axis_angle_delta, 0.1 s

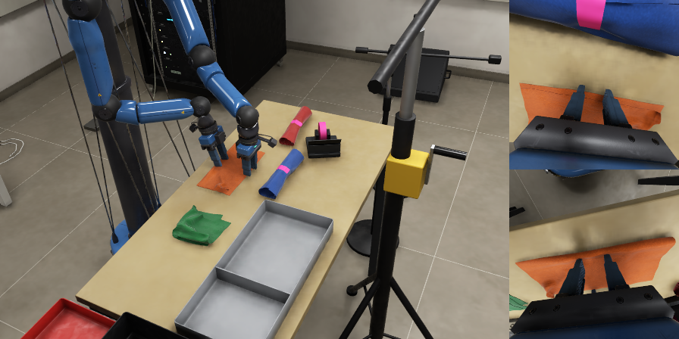R 394 -40 25, 28 0 -96, 1 100 0, 37. L 515 -38 19, -3 0 -100, -1 -100 0, 35. Base. Camera 1289 -1346 1165, -40 69 -60, 89 46 -6

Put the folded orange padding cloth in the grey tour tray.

right position: 0.0 0.0 -0.4; gripper: 3.4
left position: 0.0 0.0 -0.4
base: 0.0 0.0 0.0
